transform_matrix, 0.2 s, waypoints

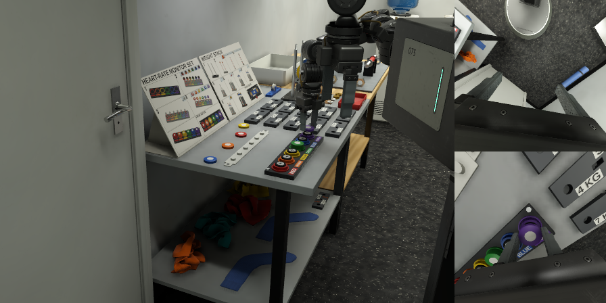R 194 -638 61, 0 0 -100, -87 -50 0, 45. L 371 110 385, 0 0 -100, 0 100 0, 110. Base. Camera 696 990 656, -11 -92 -39, -99 11 2
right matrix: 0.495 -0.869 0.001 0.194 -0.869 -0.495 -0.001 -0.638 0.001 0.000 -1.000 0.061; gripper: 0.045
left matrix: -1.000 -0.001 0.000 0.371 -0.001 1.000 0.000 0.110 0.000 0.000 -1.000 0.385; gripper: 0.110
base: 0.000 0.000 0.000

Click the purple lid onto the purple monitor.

right matrix: 0.495 -0.869 0.001 0.195 -0.869 -0.495 -0.001 -0.641 0.001 0.000 -1.000 0.055; gripper: 0.035
